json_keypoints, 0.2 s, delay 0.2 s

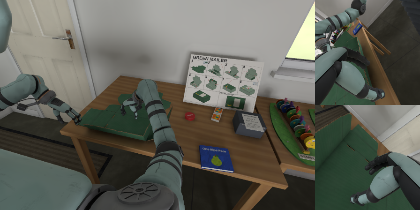R 588 9 826, 0 0 -100, 19 98 0, 58, tips 13 4 105, 18 75 106, 3 75 105. L 429 217 862, 2 -11 -99, -12 99 -11, 59, tips 13 -4 104, 17 -75 105, 4 -75 105. Base. Camera 42 -263 1323, 79 19 -58, 26 -97 3
{"right": {"points": [588.3, 8.6, 945.8, 580.4, -29.6, 825.8, 595.2, 47.0, 825.8], "thumb": [12.6, 4.0, 104.9], "index": [17.9, 74.6, 105.7], "middle": [3.0, 74.5, 105.5]}, "left": {"points": [427.2, 229.8, 981.5, 424.9, 255.7, 857.9, 434.0, 178.2, 866.5], "thumb": [12.8, -3.9, 104.2], "index": [17.5, -75.0, 105.1], "middle": [3.5, -75.1, 105.5]}, "base": [0.0, 0.0, 0.000]}

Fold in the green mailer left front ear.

{"right": {"points": [589.4, 8.9, 924.9, 581.8, -29.1, 804.8, 596.8, 47.7, 805.0], "thumb": [12.6, 3.8, 104.8], "index": [17.9, 74.8, 105.7], "middle": [3.1, 74.4, 105.5]}, "left": {"points": [428.6, 229.6, 980.4, 425.2, 255.6, 857.0, 434.3, 178.5, 865.1], "thumb": [12.6, -3.5, 104.2], "index": [17.5, -75.7, 105.2], "middle": [3.7, -75.7, 105.4]}}
